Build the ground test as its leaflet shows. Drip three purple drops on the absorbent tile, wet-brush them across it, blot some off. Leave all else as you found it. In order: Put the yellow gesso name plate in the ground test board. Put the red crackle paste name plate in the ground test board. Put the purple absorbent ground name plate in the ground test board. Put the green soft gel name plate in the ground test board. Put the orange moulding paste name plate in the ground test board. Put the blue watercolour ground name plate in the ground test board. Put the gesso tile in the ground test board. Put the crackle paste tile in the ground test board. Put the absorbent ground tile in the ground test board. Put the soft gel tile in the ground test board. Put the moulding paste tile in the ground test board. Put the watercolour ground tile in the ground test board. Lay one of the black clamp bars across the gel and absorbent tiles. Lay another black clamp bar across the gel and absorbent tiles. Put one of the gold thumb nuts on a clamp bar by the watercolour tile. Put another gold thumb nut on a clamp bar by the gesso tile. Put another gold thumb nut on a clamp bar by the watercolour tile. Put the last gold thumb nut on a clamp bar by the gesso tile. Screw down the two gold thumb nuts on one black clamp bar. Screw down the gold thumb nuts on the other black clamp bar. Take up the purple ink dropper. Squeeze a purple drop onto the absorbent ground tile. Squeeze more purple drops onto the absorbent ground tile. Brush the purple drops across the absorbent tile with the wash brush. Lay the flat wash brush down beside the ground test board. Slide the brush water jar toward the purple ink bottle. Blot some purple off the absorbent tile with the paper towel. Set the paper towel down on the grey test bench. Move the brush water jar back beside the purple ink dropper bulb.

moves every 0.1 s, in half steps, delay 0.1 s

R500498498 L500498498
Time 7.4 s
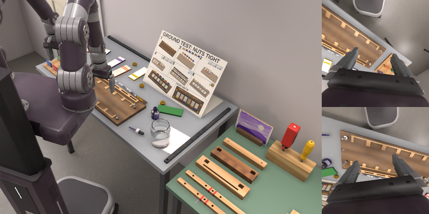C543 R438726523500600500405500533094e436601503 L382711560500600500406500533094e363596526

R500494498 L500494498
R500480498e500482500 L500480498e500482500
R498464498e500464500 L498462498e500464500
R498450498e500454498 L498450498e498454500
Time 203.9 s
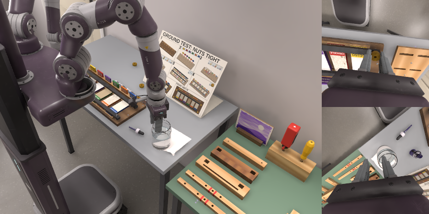C543 R503713449501600500465500594037e480589451 L376743576500600500434500575025e378617585

hold
hold
L498496498
L500476498
L508456499
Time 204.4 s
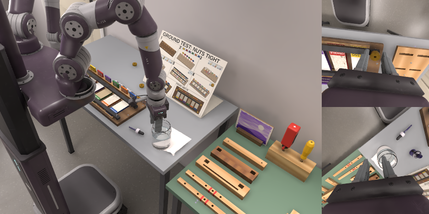C543 R503713449501600500465500594037e480589451 L376743576500600500434500575037e378617585

L543458496500502500500
L583470493500504500500
L613486494500506500500
L629496493500508500503
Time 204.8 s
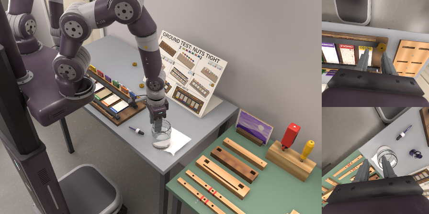C543 R502713449501600500465500594037e480589451 L385735575500600501435499576037e387608579

L633502493498512500500
Re498500500 L633502497498514498500e592506462
L630504501500520498500e578514463
Re498502500 L632506503500528498500e562520457
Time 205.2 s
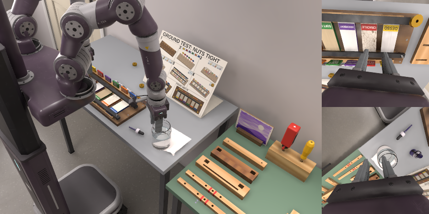C543 R503713449501600500465500594037e480589451 L413735574499600500441499581040e409608569

L634506502500532498500
L635506496500532498503
L634508487500528498500
L632508479500522498500
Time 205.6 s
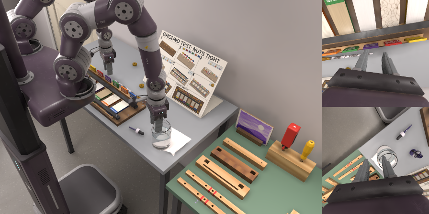C543 R503713449501600500465500594037e480589451 L441736574499600500459499591043e422614560

L631506473498516496500
L627506469498510496500
L613508470500508498500
L593512472500506498500
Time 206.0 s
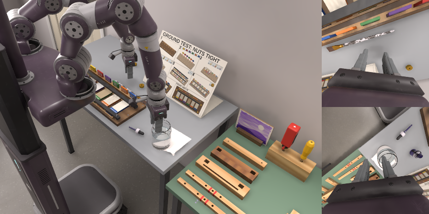C543 R503713449501600500465500594037e480589451 L469738568499600500471500596043e432624552

L558522481
L525530490
L504522498
hold
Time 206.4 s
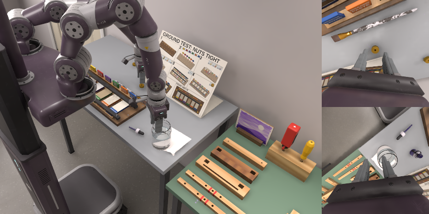C543 R503713449501600500465500594037e480589451 L482743564499600500474500596043e437635548

hold
hold
hold
hold
L498498500
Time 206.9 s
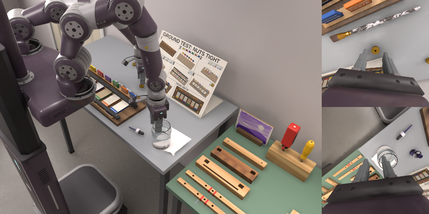C543 R503713449501600500465500594037e480589451 L483744564500600500473500596043e437636548

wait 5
L496498502
hold
hold
L498498500
L498500500500502500500
L498506500500512500500
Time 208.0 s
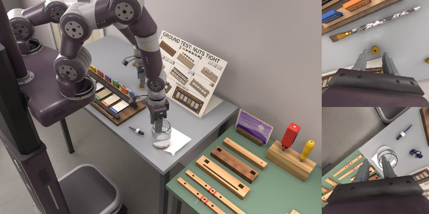C543 R503713449501600500465500594037e480589451 L482744564500600500473500596043e437636548

L498516500500522500500
L498528502500528498500
L498536502500528498500
L496536500500518500500
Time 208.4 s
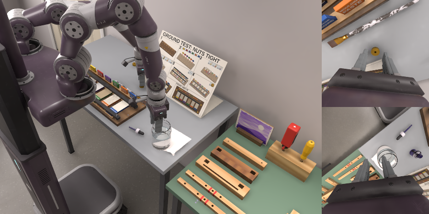C543 R503713449501600500465500594037e480589451 L483747565500600500487500599043e437639548

L496528500
L496514500
L498502500500500498460
L498498500500500498460
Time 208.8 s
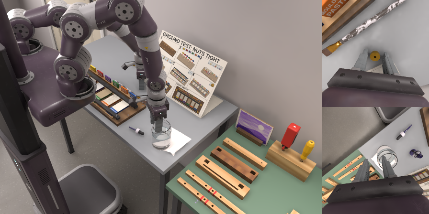C543 R503713449501600500465500594037e480589451 L483754565500600500495500600042e438645548

L498498500500500500471
hold
L498494500
L496476500
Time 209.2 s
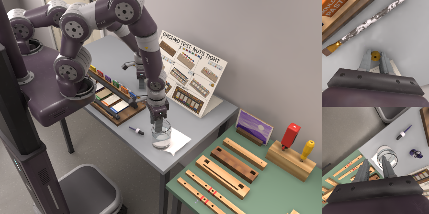C543 R503713449501600500465500594037e480589451 L483754565500600500495500600027e438646548

L495454494
L487440467
L475438436500502500500
L464446407
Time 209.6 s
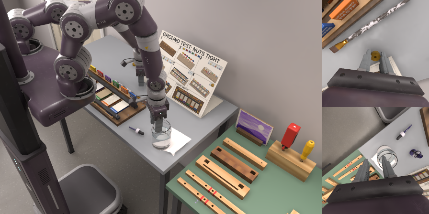C543 R503713449501600500465500594037e480589451 L482746562501600500495500600027e437636547

L457458388498504502500
L454464380498508502500
L452468379498512502500
L448474381498518502500
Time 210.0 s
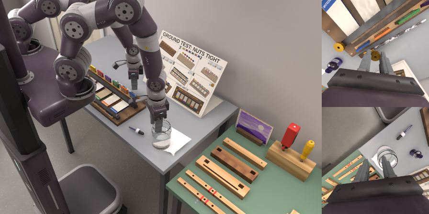C543 R503713449501600500465500594037e480589451 L474736540501600501498499600027e436621534

L444478381498524502500
L446478381500522502500
L450476383500516502500
L457484394498508500500
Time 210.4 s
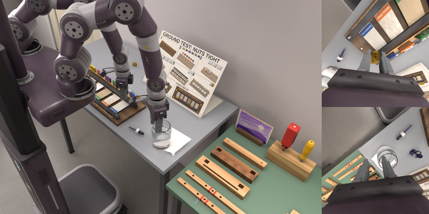C543 R503713449501600500465500594037e480589451 L463732515501600501513499599027e432612517

L467496413
L480514448
L490526479498502502500
L496520496
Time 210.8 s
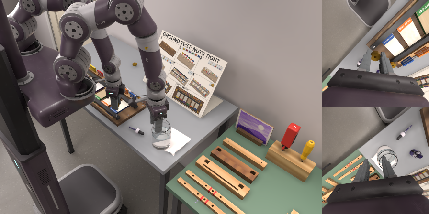C543 R503713449501600500465500594037e480589451 L457731497501600501516499599027e429610504

L500508500
hold
hold
hold
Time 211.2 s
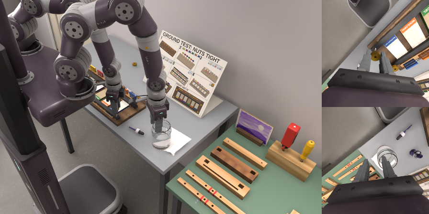C543 R503713449501600500465500594037e480589451 L457734497500600500517500599027e430613504

hold
hold
L496500500
L496506500
L496510500
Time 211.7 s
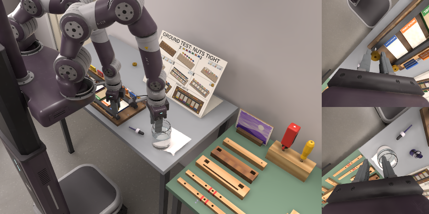C543 R503713449501600500465500594037e480589451 L456735496500600500517500599027e430613504

L498510500
L498510502
L498510502
L498508500
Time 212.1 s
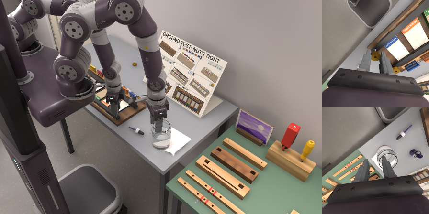C543 R503713449501600500465500594037e480589451 L456737496500600500517500599027e431615503

L496508500
L496510500
L498512500
L498510500
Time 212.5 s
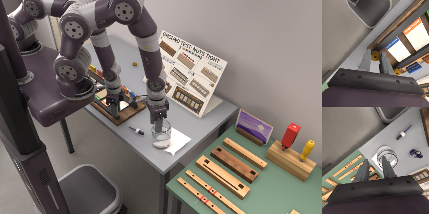C543 R503713449501600500465500594037e480589451 L456739496500600500517500599027e431617503

L498508500
L498510502
L498510502
L498510500
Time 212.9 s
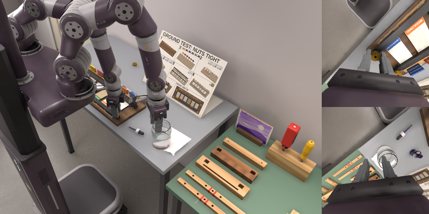C543 R503713449501600500465500594037e480589451 L456742496500600500517500599027e432619503

L498508500
hold
L498498500
hold
hold
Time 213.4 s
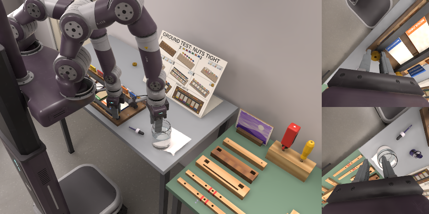C543 R503713449501600500465500594037e480589451 L456743496500600500517500599027e433620503

hold
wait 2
L496498500500500500510
hold
hold
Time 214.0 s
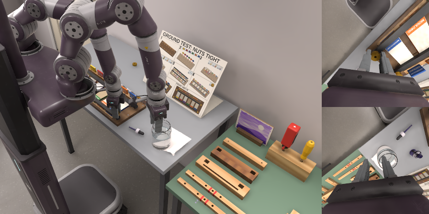C543 R503713449501600500465500594037e480589451 L456743496500600500517500599037e433620503

hold
L498488500
L498466500
L498454500
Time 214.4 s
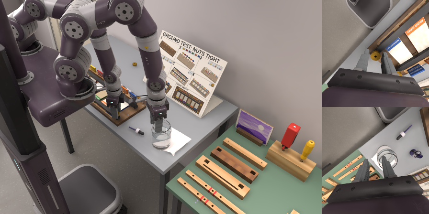C543 R503713449501600500465500594037e480589451 L456741496500600500517500599037e432619503

L498454502
L496468502
L498484500
hold
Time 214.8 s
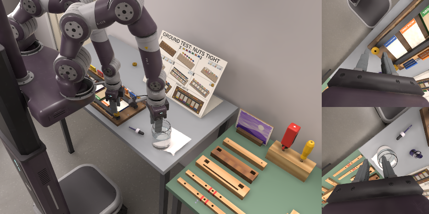C543 R503713449501600500465500594037e480589451 L456733496500600500517500599037e430612504

hold
hold
B504500500
B517500500
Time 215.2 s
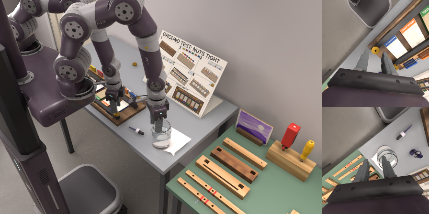C543 R503713449501600500465500594037e480589451 L456733496500600500517500599037e429612504

B532500500
B541501501
B539501501
B529500500
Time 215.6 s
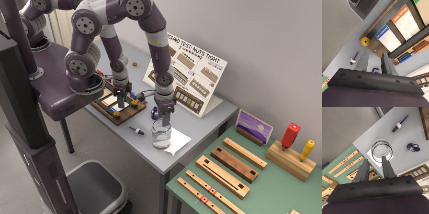C543 R512713459501600500465500594037e488590460 L466733506500600500517500599037e437612512

hold
hold
hold
hold
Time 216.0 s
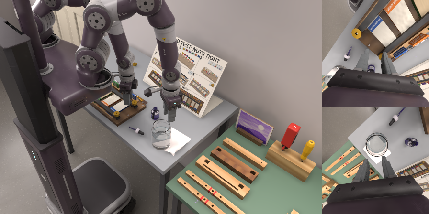C543 R515713461501600501465500594037e492589464 L468733509501600500517500599037e442611517

hold
hold
hold
hold
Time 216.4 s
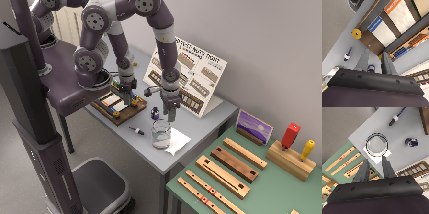C543 R516713463501600500465500594037e493589465 L470733510500600500517500599037e442612517

hold
hold
L498498504
L500500524500494500500
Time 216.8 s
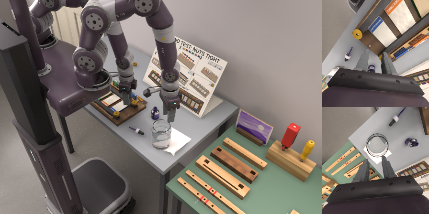C543 R516713462501600500465500594037e493589465 L469733510500600500517500599037e442612517

L498502546500488500500
L498504574500480500500
L498504596500476500503
L498504612500472500500
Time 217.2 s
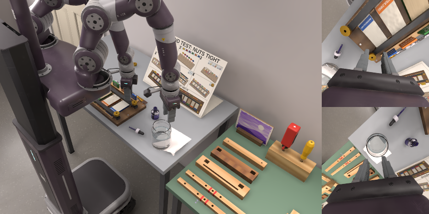C543 R516713462501600500465500594037e493589465 L469734521500600499506501600038e443612523

L497504622502468500500
L497506626502466498500
L497506626502468498500
L497506626502468500500
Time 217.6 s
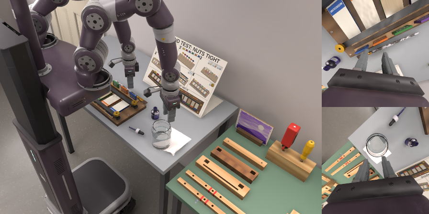C543 R516713462501600500465500594037e493589465 L469735550500600499480501598040e444613547

L499504626502468500500
L499506628502466500500
L497506628502466500503
L497506628502466500500
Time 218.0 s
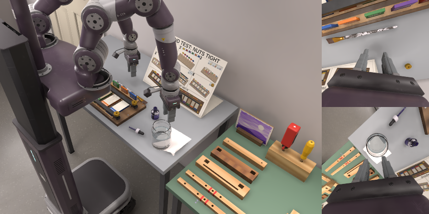C543 R516713462501600500465500594037e493589464 L470737574500600499460501592041e442616561

L497504626504468500500
L497504626504468500500
L497506622502468498500
L498508610502472498500
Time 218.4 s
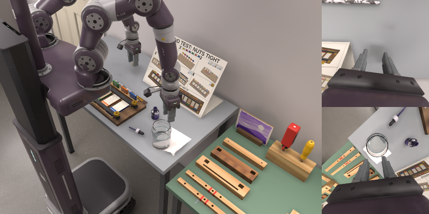C543 R516713462501600500465500594037e493589464 L470738601500600499440501580043e438622576

L498512590502476500500
L499522554502486500500
L498528522
L499518506
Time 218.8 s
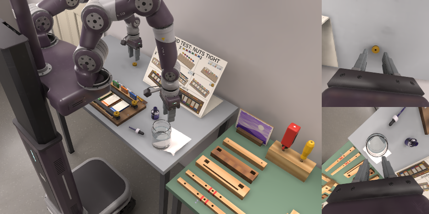C543 R516713463501600500465500594037e493589464 L469742616500600499429501570043e434632586

hold
L498500500
hold
hold
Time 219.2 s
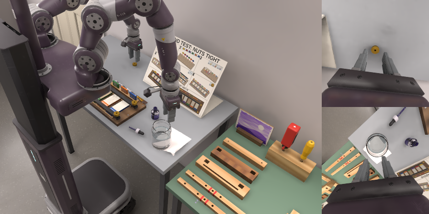C543 R516713462501600500465500594037e493589464 L470744617500600500429500571043e435635586

hold
hold
L498520498502496500500
L498542498502492500500
L498546498
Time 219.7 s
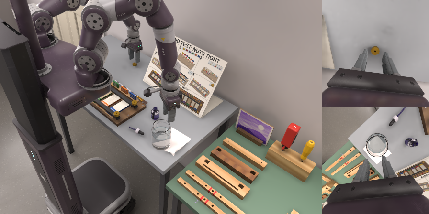C543 R516713462501600500465500594037e493589464 L469747617500600501428500569043e435636586

L498536500
L498520500500500498500
L496506500500500498460
L496500498500500500460
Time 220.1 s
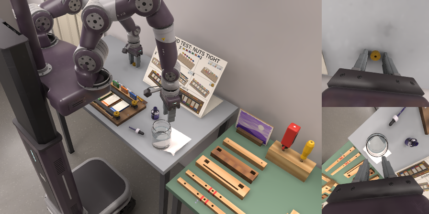C543 R516713462501600500465500594037e493589464 L470753617500600501427500568041e435643586

L498498498500500500474
L498498500
L498496500
L498478500
L494458497
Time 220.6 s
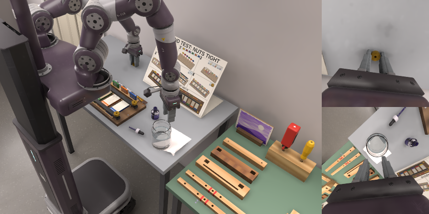C543 R516713462501600500465500594037e493589464 L470753617500600501427500568026e435643586

L473444492
L445444485
L416454477
L396466469
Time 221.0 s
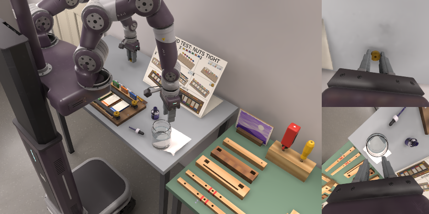C543 R516713462501600500465500594037e493589464 L464744615501600501427500568026e433631586

L386474466
L385474466
L385474466
L385476464
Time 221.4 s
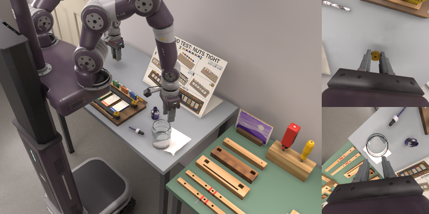C543 R516713462501600500465500594037e493590464 L439737608501600501427500568026e420614588

L385476464
L385474466
L385476466
Re498500500 L388478466e430472516
